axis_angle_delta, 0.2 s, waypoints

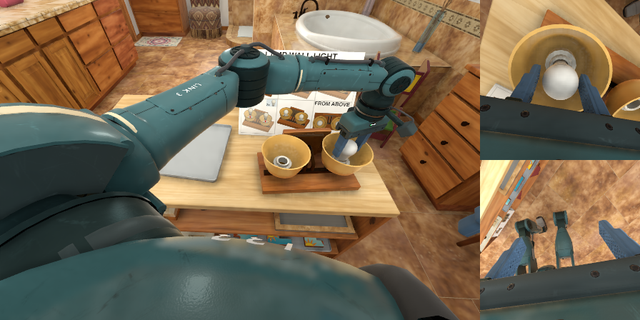R 340 -181 283, 0 0 -100, 0 -100 0, 110. L 578 39 125, 1 0 -100, -83 56 -1, 57. Base. Head 38 49. Camera 91 48 514, 52 40 -75, 61 -79 0

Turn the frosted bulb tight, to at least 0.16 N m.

right position: 0.0 0.0 0.0
left position: 0.0 0.0 0.1; rotation: -0.01 0.01 1.00 28.5
base: 0.0 0.0 0.0
